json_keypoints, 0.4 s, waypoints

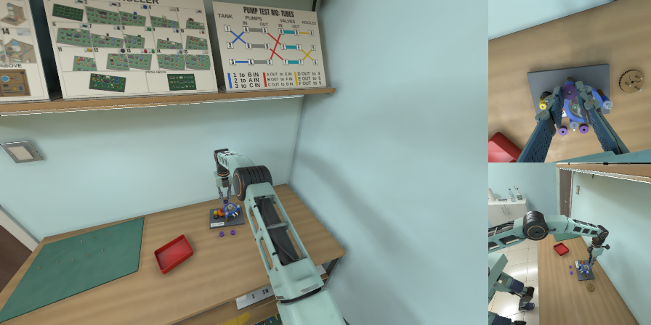R 689 196 883, 0 0 -100, 26 -97 0, 23. Base. Camera 10 130 1536, 85 -5 -52, -6 -100 0
{"arm": {"points": [688.4, 195.3, 1002.5, 683.1, 216.3, 882.5, 694.1, 174.7, 882.5]}, "base": [0.0, 0.0, 0.000]}

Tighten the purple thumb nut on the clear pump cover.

{"arm": {"points": [687.7, 195.5, 1000.6, 693.6, 203.8, 880.6, 681.5, 187.6, 880.6]}}
